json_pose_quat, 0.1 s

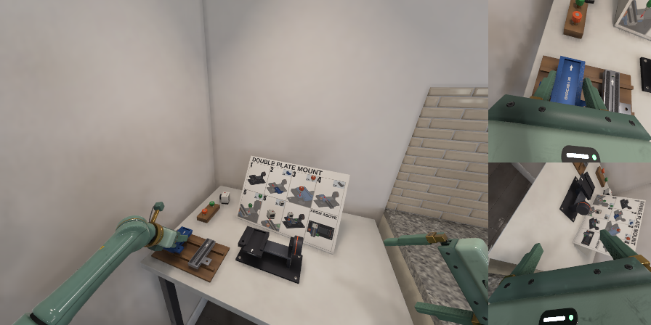R 470 -230 228, 42 61 -67, 53 43 73, 110. L 578 389 65, 71 -8 -70, -13 -99 -1, 52. Base. Head 15 23. Camera 151 24 573, 89 23 -39, 25 -97 0
{"right": {"position": [0.470, -0.230, 0.228], "rotation": [0.084, 0.354, 0.841, 0.399], "gripper": 0.110}, "left": {"position": [0.578, 0.389, 0.065], "rotation": [0.019, 0.921, -0.061, 0.384], "gripper": 0.052}, "base": [0.000, 0.000, 0.000], "head": [0.257, 0.401]}

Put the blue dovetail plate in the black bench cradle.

{"right": {"position": [0.470, -0.231, 0.228]}, "left": {"position": [0.573, 0.352, 0.087], "rotation": [0.019, 0.921, -0.063, 0.385], "gripper": 0.039}}
